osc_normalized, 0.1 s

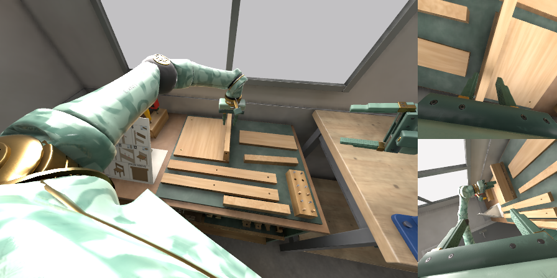R 567 -128 348, 0 93 -37, 0 -37 -93, 98. L 608 239 145, 0 0 -100, -46 89 0, 39. Base. Head 33 49. Camera 128 43 613, 54 36 -76, 55 -83 0

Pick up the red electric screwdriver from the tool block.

[0.000, 0.000, 0.000, 0.000, 0.000, 0.000, -0.78, 0.005, 0.040, 0.062, 0.004, -0.016, 0.156, -0.17, 0.000, 0.000, 0.000, 0.000, 0.000]
